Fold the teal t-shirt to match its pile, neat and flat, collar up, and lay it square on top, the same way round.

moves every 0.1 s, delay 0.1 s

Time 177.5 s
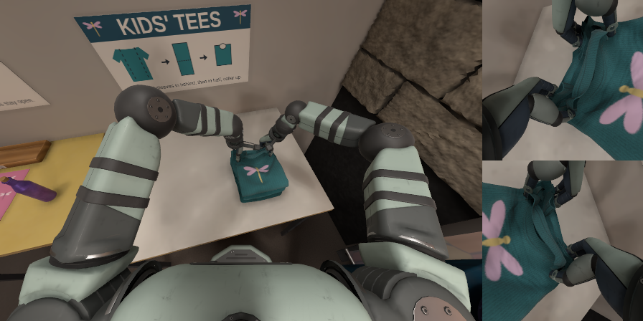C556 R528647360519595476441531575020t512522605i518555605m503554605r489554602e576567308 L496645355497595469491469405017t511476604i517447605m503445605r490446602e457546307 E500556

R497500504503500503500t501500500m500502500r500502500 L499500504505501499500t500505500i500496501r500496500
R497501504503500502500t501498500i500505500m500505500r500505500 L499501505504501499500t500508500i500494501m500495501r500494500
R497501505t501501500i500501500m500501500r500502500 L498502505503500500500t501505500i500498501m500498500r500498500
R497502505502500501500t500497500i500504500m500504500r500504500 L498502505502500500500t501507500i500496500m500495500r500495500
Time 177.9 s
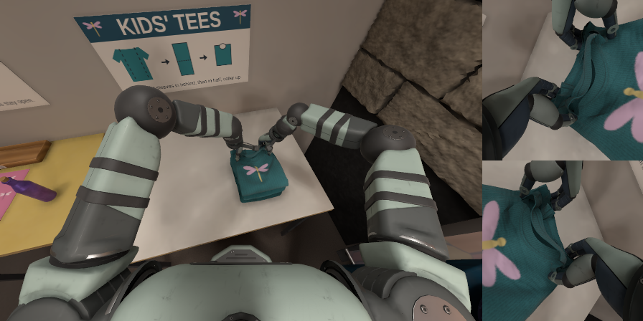C556 R527647363515597480440525576025t512520605i518558605m503558605r489558602e578569308 L495646358497597475490475404030t511483604i517441605m503441606r489440602e457546307 E500556

R497502505502500502500t500495500i500505500m500505500r500506500 L498501505502500499500t501506500i500496500m500496500r500496500
R498501505502500502500m500505500r500505500 L498501506503500499500
R498500505502500501500 L498500506t501502500
R498500505t500498500 L498500505t501499500
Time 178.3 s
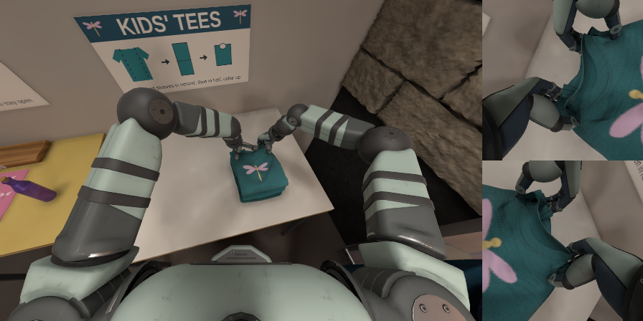C556 R526648365513598483440522577035t513516605i518563605m503563605r489564602e577570308 L495647361498598479490478403040t512490604i517437606m503437606r489436602e457547307 E500556

R498500505 L497501505501500500500t500497500
R497499505t500499499 L497500506t500496501
R497499505 L498499505t500496501
R498499505 L498499505t500497500
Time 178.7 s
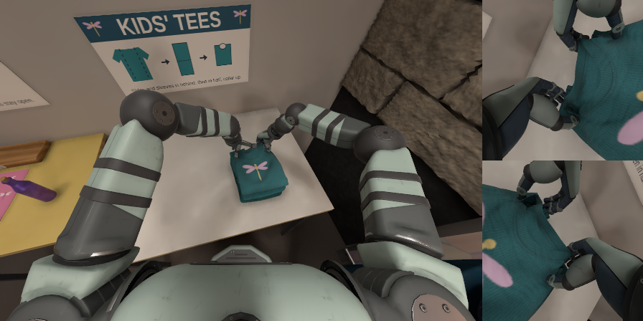C556 R525648368513598483440521577037t513514604i518563605m503564605r489564602e575570309 L494647364498598479490479403038t513487605i517436606m503437606r489436602e457548308 E500556

R498499505t500501500 L498499504
L499500502
L499500500
hold
